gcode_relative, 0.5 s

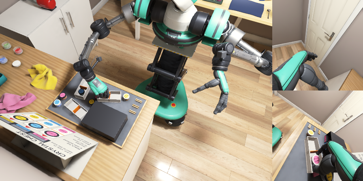R 554 -226 47, 1 -1 -100, 22 98 -1, 23, tips 15 21 125, 15 73 126, 6 45 63, -10 43 56, -22 42 52. L 499 280 294, 66 -37 -65, -36 -92 17, 96, tips 15 12 123, 21 -106 124, 4 -106 125, -13 -107 122, -28 -104 102. Base. Camera 960 190 976, -47 -24 -85, -45 89 0

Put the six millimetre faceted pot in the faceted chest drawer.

T1 G91 G1 X0.7 Y-0.2 Z10.1 A0.2 B-0.1 C-0.2 S24.4
T1 M100 (thumb) -0.1 0.9 0.0
